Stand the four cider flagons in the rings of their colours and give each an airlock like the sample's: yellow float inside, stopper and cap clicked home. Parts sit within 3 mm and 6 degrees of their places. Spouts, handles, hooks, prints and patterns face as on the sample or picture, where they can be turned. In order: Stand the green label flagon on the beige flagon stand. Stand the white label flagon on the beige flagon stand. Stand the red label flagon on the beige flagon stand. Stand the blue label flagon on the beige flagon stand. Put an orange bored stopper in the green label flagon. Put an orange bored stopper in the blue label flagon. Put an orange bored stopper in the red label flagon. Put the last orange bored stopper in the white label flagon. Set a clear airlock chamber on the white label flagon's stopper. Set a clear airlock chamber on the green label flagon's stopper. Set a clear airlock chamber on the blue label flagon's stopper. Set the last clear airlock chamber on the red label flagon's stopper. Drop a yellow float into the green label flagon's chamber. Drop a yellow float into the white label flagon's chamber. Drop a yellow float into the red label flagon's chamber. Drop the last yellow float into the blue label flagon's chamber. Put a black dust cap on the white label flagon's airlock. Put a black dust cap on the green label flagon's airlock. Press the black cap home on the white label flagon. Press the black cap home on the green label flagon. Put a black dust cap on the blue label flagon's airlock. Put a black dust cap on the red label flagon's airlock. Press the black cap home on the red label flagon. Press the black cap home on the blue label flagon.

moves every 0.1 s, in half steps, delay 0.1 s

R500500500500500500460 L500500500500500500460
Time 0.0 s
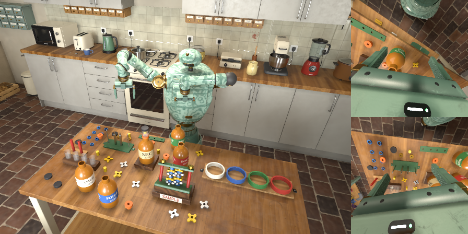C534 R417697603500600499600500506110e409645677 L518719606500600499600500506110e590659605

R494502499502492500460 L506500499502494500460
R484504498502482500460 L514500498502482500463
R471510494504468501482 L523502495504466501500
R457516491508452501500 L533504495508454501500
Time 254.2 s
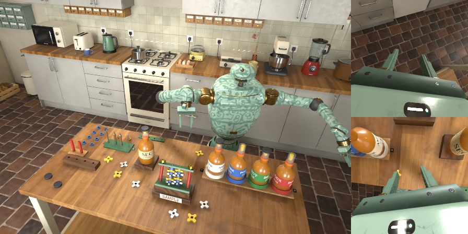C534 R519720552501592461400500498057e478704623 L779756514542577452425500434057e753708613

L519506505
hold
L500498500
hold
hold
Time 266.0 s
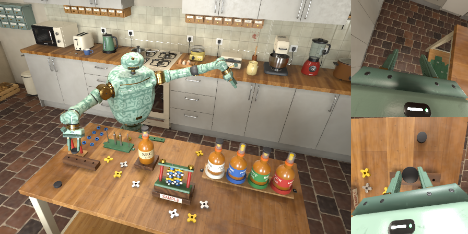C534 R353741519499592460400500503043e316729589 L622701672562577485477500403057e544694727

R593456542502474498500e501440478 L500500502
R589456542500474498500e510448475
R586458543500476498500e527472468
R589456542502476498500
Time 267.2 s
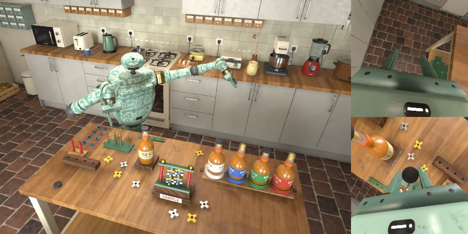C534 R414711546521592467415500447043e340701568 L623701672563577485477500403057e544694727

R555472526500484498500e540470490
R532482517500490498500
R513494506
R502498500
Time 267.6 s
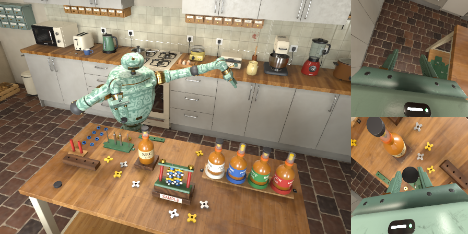C534 R425706551524592470421501439043e350694565 L623701672563577485477500403057e544694727

hold
hold
B500500499
B500500495
B500500489
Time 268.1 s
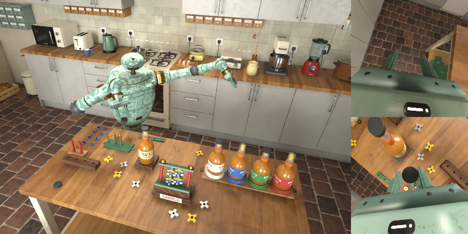C534 R424706551525592470420501439043e350694565 L622701671563577485476500403057e544694726

B500500483
B500500477
B500500472
B500500467
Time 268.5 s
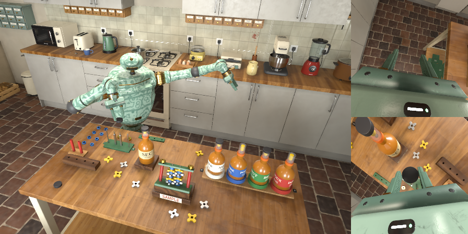C534 R416706550523592468417501444043e343694568 L621701659562577481471500404057e546694719

B500501461
B500501455
B500500450
B500500446
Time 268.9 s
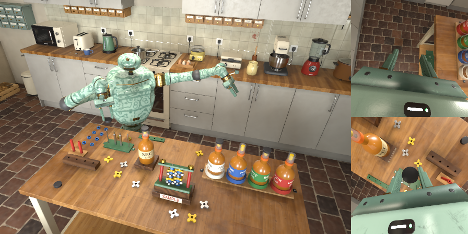C534 R397706550518592465411501455043e329694576 L614701631559577473459500409057e548694702

B500501442
B500501437
B501500433
B501500429
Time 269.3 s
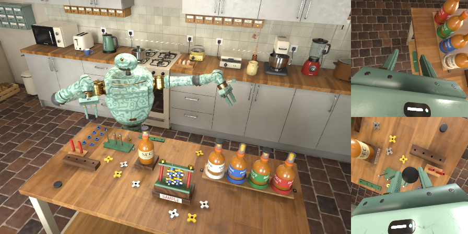C534 R370706554512592463404501473043e309694592 L599701594553577463443500418057e547694677

B500501426
B500501423
B500500421
B500500419
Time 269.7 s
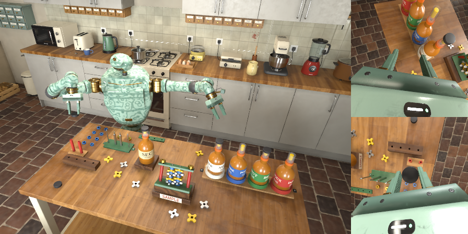C534 R343706563504592461400501492043e288694616 L575701557544577453428500431057e539694645

B500501418
B500501418
B500501416
B500501415
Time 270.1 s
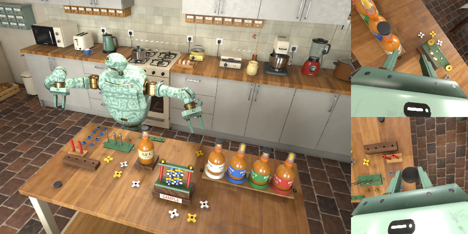C534 R308706586493592461402501521043e272694648 L529701515529577443411500454057e522694613

B501500416
B501500418
B500501420
B500501421
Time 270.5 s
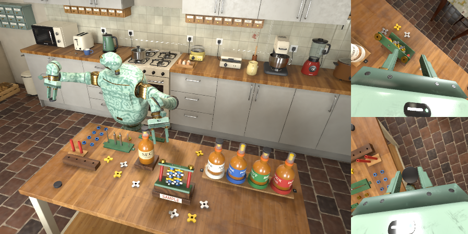C534 R285706611484592464410501543043e264694684 L484701491516577438403500476057e497694586

B500501420
B500500424
B500500428
B500501431
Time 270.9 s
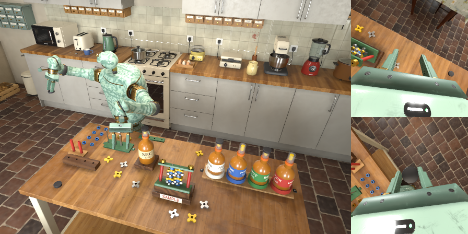C534 R267706646475592469424501565043e266694718 L427701477498577436400500503057e468694567

L502498500 B500501433
B500500438
B500500442
B501501445
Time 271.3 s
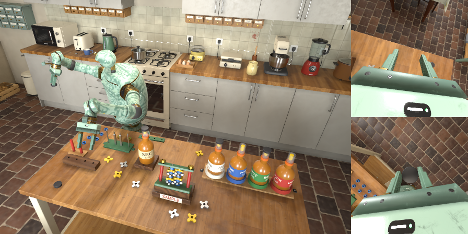C534 R260706675470592475439501579043e273694746 L383701477486577437403500523057e440694557

B501501451
B500500456
B500500461
B500500467
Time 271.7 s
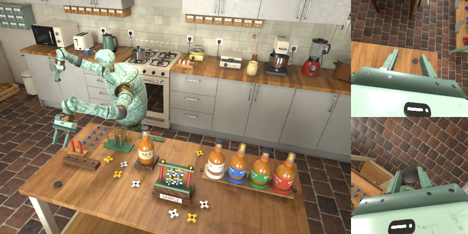C534 R259706696466592480451501587043e283694766 L350701483476577440407500537057e418694553

B500500471
B500500478
B500500484
B500500489
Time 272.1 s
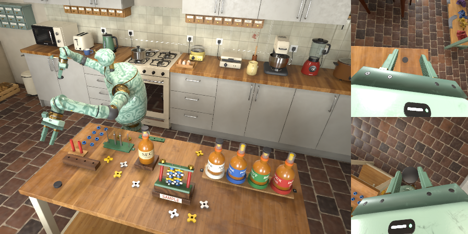C534 R259706708465592483459501591043e290694777 L333701488472577442410500544057e405694552

hold
hold
hold
hold
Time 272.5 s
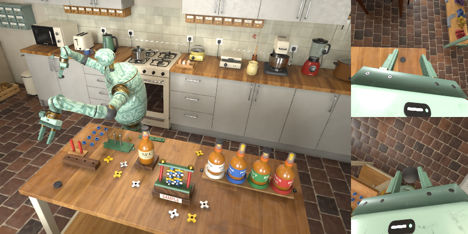C534 R259706710465592483460501592043e291694779 L330701489471577443411500546057e402694552

hold
L502518500
L504540501
L506564501
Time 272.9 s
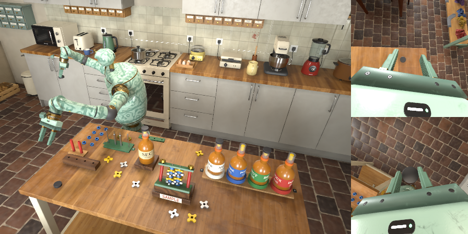C534 R259706710465592483460501592043e291694779 L331704489471577443411500546057e403695552

L506584501
L506596501
L506604501
L506604501
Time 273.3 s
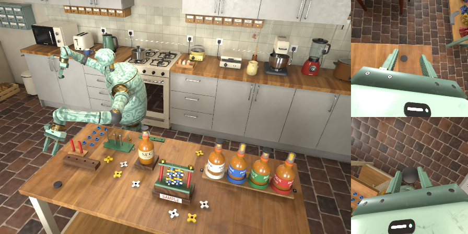C534 R259706710465592483460501592043e291694779 L331723489471576442411500545057e409701552

L506604501
L508604501
L506602503
L506596501502498500500
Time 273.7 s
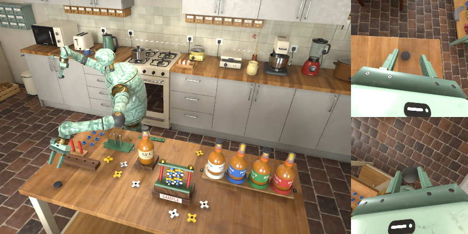C534 R259706710465592483460501592043e291694779 L332747489471576442411500545057e414706552

L506588501
L506566501
L504542503
L502520502
